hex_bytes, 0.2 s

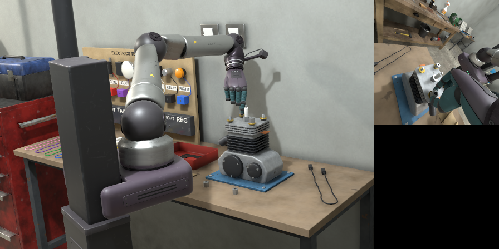R 153 429 1725, 0 100 0, -5 0 -100, 6, tips 15 31 124, 16 59 126, 7 45 63, -10 43 56, -22 42 51. Base. Camera 1451, -2 26 97, 100 7 0

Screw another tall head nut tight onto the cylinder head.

7F77F18027FC80271FE8E7FC7AE80B7FC85080B800800800800800800800800800800800800
